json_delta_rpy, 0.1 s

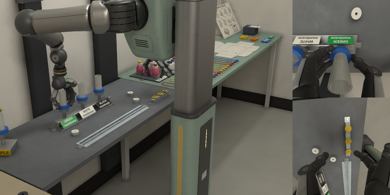R 314 -383 139, -2 0 -100, -100 0 2, 66, tips 0 -43 145, 23 103 129, 0 41 146, -23 102 129. L 498 139 108, 0 0 -100, 8 100 0, 52, tips 0 34 144, 23 -26 146, 0 -36 147, -23 -29 146. Base. Camera -738 1305 806, 51 -77 -38, -84 -55 -1

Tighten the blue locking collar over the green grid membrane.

{"left": {"rotation": {"roll": 0.1, "pitch": 0.1, "yaw": -11.8}, "grip": 0.29}}
